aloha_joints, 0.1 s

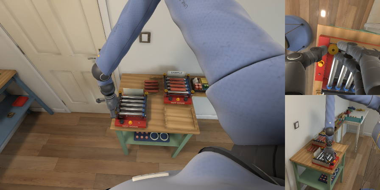R joints 108 6 -141 113 -39 0 -156, 621 -5 121, 0 -1 -100, 96 -27 0, 18, tips 0 -23 176, 15 20 178, -15 16 178. Torso joints 880. Base. Head -19 51. Camera 130 -28 870, 59 -21 -78, -33 -94 0
[1.891, 0.101, -2.465, 1.966, -0.675, 0.009, -2.719, 0.12, 0.000, -0.023, 0.176, 0.015, 0.020, 0.178, -0.015, 0.016, 0.178, 0.880, 0.000, 0.000, 0.000, -0.333, 0.887]

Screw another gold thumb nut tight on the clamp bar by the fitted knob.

[1.853, 0.140, -2.403, 1.963, -0.753, -0.014, -2.295, 0.00, 0.000, -0.011, 0.172, 0.015, 0.010, 0.175, -0.015, 0.008, 0.175, 0.880, 0.000, 0.000, 0.000, -0.333, 0.886]
